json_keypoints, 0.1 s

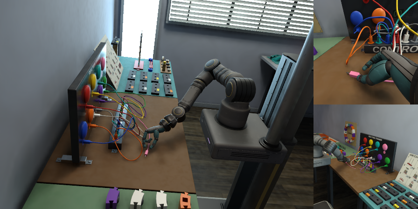R 427 49 25, 18 75 -64, 97 -23 0, 8, tips 13 24 105, 13 54 105, 5 36 63. Base. Camera 488 941 734, -7 -88 -48, -99 2 12
{"arm": {"points": [405.7, -40.8, 101.8, 413.1, 51.9, 24.7, 440.7, 45.5, 24.8], "thumb": [12.8, 24.3, 104.7], "index": [12.7, 54.2, 105.2], "middle": [5.1, 36.3, 62.5]}, "base": [0.0, 0.0, 0.000]}

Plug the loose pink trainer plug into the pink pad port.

{"arm": {"points": [407.5, -26.9, 89.7, 415.6, 65.8, 12.5, 443.3, 59.0, 12.6], "thumb": [12.9, 23.9, 104.7], "index": [12.6, 54.4, 105.0], "middle": [4.7, 36.5, 62.3]}}
